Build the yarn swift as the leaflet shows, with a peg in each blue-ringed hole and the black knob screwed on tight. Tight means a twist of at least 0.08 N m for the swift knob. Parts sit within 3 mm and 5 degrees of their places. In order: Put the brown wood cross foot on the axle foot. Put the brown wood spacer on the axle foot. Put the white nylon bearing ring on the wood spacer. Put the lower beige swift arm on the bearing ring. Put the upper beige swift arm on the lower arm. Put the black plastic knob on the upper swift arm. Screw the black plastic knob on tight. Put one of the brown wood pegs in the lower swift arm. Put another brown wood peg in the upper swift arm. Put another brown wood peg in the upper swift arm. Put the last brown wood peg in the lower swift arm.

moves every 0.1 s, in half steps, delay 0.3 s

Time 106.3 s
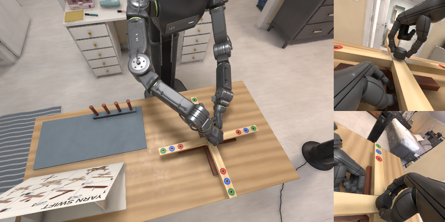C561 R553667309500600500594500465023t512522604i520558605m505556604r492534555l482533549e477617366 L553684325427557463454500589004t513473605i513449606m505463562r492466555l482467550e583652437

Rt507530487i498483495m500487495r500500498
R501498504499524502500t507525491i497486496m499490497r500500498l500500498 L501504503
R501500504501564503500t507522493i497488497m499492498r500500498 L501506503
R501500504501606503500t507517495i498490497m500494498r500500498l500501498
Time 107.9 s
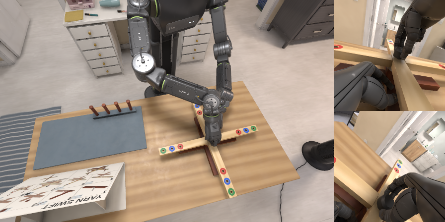C561 R553668310499600501531501405028t511519604i520561605m505559605r492533549l482535544e480616367 L553685325427557463454500589005t514473605i513448605m505463562r492466555l482467550e583652437

R499496496498378495500m501500500r500500503l500499503
R503496499498394493500r500501503
R503496499500406494500t500501500i500498500m500499500r500500503l500499503
R503498503499430496500t500505500i500494500m500496500l501499502
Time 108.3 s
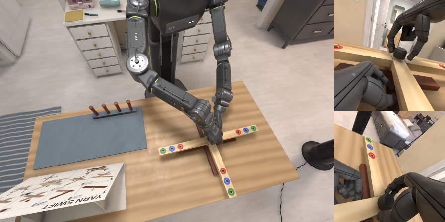C561 R553668310497600501589503454037t512515604i520564606m505566605r492534552l482534547e475616366 L553684325427557462454500589005t513473605i513449605m505463562r492466555l482467550e583652437

R504500508499460497500m500496500
R502500507498504499500i500494500m500496500
R499498504499544502500t500499500i500499499m500496500 Lt492498498
R497498503500574500500m500496500
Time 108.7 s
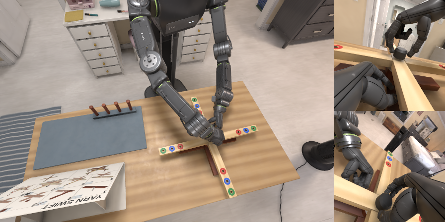C561 R553667309500600500600500500031t512517604i520560606m506563605r492534556l482533550e489615368 L553684325427557462454500589005t513473605i513449605m505463562r492466555l482467550e583652437

R498500506500596500500t501500500i499498499m500501500e407502487
R500500506499614497500t501514497i499491498m499495498r500500499l500500499 Lt492498499
R501500509499630497500t503527491i498484496m499489495r500500497l500500498
R502500507499640496500t504534486i497480494m499485494 Lt491498499i499499500
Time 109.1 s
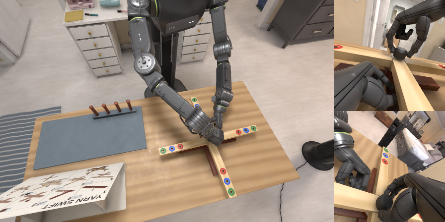C561 R553667309498600500597502477028t512518604i520559605m506558605r492534556l482533550e483617367 L553685325427557462454500589005t513474604i513449605m505463562r492466555l482467550e583652437

R503498503498648495500l501500498
R504498501497652497500i497479493m500485494r500500498l501500498 Lt491498499
R504498501496632499500t503518494i499488497m500492497r500500499l500500499
R504498501496588499500t501502500i500499500m500499500r500500501l500500501 Lt491498499
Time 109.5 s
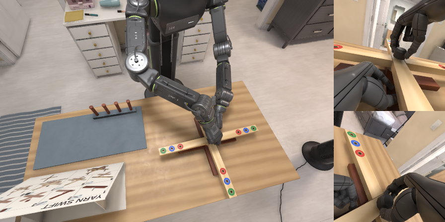C561 R553668310498600501561502420022t511522604i520557605m505557604r492534553l482533548e474615366 L553684325427557462454500589005t513473604i513449605m505463562r492466555l482467550e583652437

R501498503497524501500t501499500i499501500m500501500
R499500502499452502500t501499500i499502500m500502500l500500501
R499500502499398502500t501499500i500502500m500502500
R499500502500368500500t501498500i500503500m500502500 Li500499500
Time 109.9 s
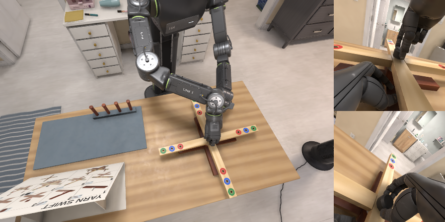C561 R553667310501600500501500400024t510520604i521558606m505557605r492534553l482533547e484615367 L553684325427557463454500589005t513473604i513448605m505463562r492466555l482467550e583652437

R499498502501356498500t500497500i500503500m500503500 Li500501500
R500498500499352497500i500502499 Li500501500
R499496496499360496500m500502499
R501496496498378493500m500500499
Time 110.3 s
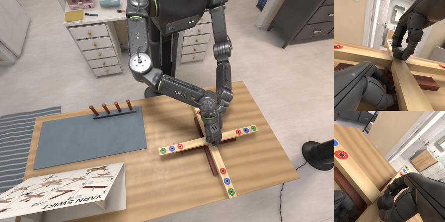C561 R553668310499600501540501409028t511519604i520561606m505560605r492534554l482533548e477616366 L553684325427557463454500589005t513473604i513448605m505463562r492466555l482467550e583652437

R503496497498396493500i500501500m500499500 Li500499500
R503496499499408496500t502500501i500500501m501501502r499500502l500500502
R503498503499432496500t502504501i500496501m501497502
R504498508
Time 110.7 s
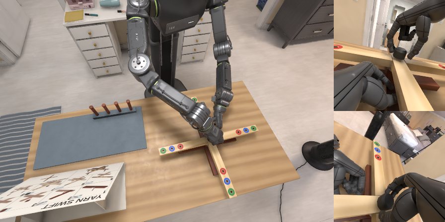C561 R553668310498600501595502468033t511517604i520563605m505563604r492534554l482533548e477617367 L553684325427557463454500589004t513473604i513449605m505463562r492466555l482467550e583652437

R502500507498504499500t501505500i500494500m500494500 Lt490498499
R499498504499544502500i499498499m500498499e428512487
R497500503499572502500t501513497i499494499m500495498r500500499l500500499
R498502506500594500500t502523493i498489497m499491496r500500497l501500498
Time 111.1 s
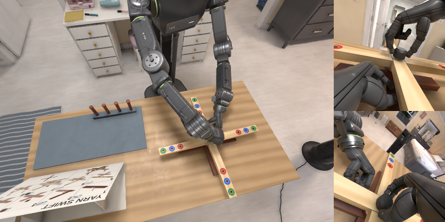C561 R553667310500600500600500502028t512518605i520559606m506560606r491534555l482533550e491615369 L553684325427557463454500589005t513473604i513448605m505463562r492466555l482467550e583652437

R501502509501614498500t503528490i498485496m499488495e428498493
R502500507499630496500t503525491m499489496l501500498e458502498
R504500506499642496500t503525491i498484495m500489496r500500498l501500498
R503498503498628495500t504524492r500500498
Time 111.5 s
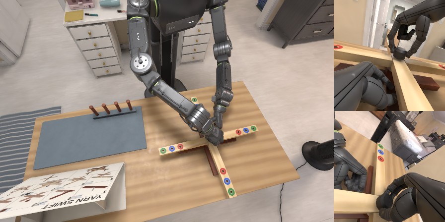C561 R553668309497600500593502464023t512522604i520559606m505557605r491534554l482533549e479616367 L553684325427557463454500589004t513473605i513448605m505463562r492466555l482467550e583652437

R504498501495588496500t504522493i498486496m500490497r500500498l500500498
Rt505520493i499487496m500491497r500500498l500500498
Rt504519494i499488497r500500498
Rt504517495i499489497m500493498r500501498l500501498 Lt491498498
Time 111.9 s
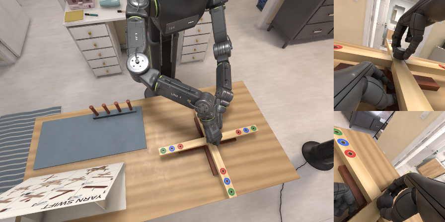C561 R553668310499600501548501412023t510522604i520558605m505557604r491533551l483533546e475616366 L553684325427557463454500589004t513473605i513448605m505463562r492466555l482467550e583652437

Rt504517495i498490497r500501498
Rt504516496m500494498 Lt491499498
R504500501502522501500t503515496i499491498r500501499l500501499
R504500501502564501500r500501499
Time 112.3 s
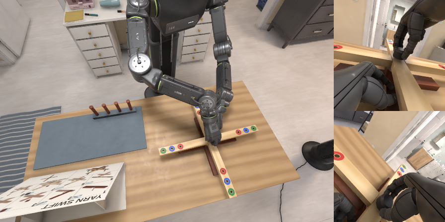C561 R553668310500600499536499407023t511521604i520558605m505557605r492534549l482533544e477617366 L553684325427557463454500589004t513473604i513448605m505463562r492466555l482467550e583652437

R503500503502586501500t502509498i499495499m500497499e569496510 Lt492498499
R503498503500568500500t500501500i499500500m500499500r500499500l500499501
R504500501500516500500t500499500i499501500m500501500 Lt492499500
R502500501500450500500t501499500i500502500m500501500
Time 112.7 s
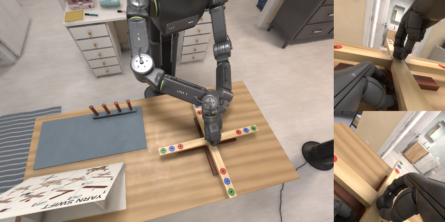C561 R553668310500600500519500402023t511521604i521558605m505557605r492535548l482534543e479617367 L553684325427557463454500589005t513473604i513448605m505463562r492466555l482467550e583652437

R499500502500398500500t501498500i500502500m500502500
R499500502500368500500t501498500i500503500m500503500
R497500501500356500500t501495500i500504500m500505500r500500503l501500501
R498498499499354497500t501496500m501505500l501499502
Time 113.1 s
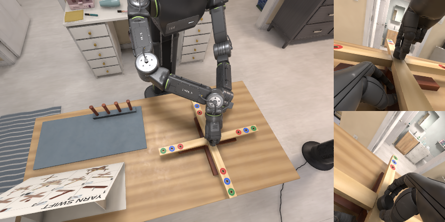C561 R553668310500600501515501401028t510519605i520560606m505559605r492534548l482533544e483616367 L553684325427557463454500589005t513473605i513448605m505463562r492466555l482467550e583652437

R499496497498362495500t501498500i500501500r500499503l501500504
R499494496498380493500t501500500m501500500r500501504l500500503 Lt492499499
R501496496498396493500m500499500r500500503l500500502
R503498499499408496500t501501500i500499500r500500503l500500503
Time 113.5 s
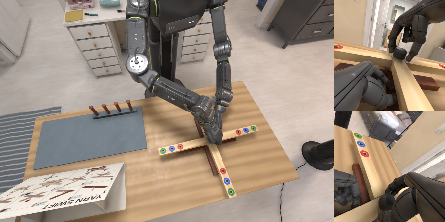C561 R553668311497600501579503439036t511515605i520564606m505564605r492534550l482533545e474617366 L553684325427557463454500589004t513473605i513448605m505463562r492466555l482467550e583652437

R503498503499430496500t501505500i500494500m500495500r500500502
R504498508m500495500
R502498507500500500500t500505500i500494500m500495500
R499498504499540502500t500499500m500495500e431510490 Lt492499499
